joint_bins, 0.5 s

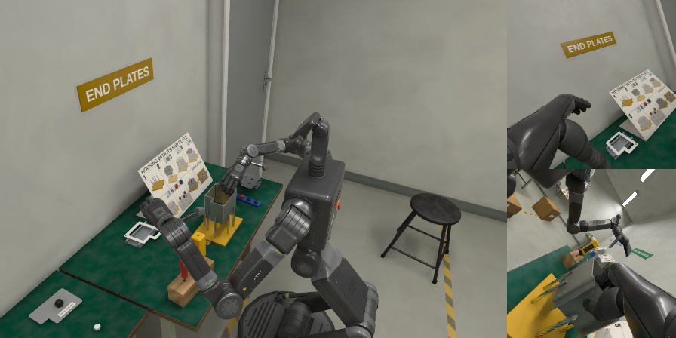R joints 66 57 -67 120 115 -40 -61, 389 -58 167, 24 46 -85, -18 88 43, 0, tips 15 37 124, 21 53 125, 5 51 125, -12 52 121, -28 57 109. L joints 32 40 26 112 81 -86 -3, 465 342 309, 39 -49 -78, -78 27 -56, 96, tips 15 12 123, 21 -106 124, 4 -106 125, -13 -107 122, -28 -104 102. Torso joints 268. Base. Camera -143 1134 1138, 28 -79 -54, -92 -38 7

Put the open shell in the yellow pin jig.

101 123 122 117 124 139 98 1 128 128 128 128 128 128 128 128 128 128 128 128 128 128 128 128 128 128 128 128 128 128 255 128 128 128 128 128 128 128 128 128 128 128 128 128 128 128 128 128 128 128
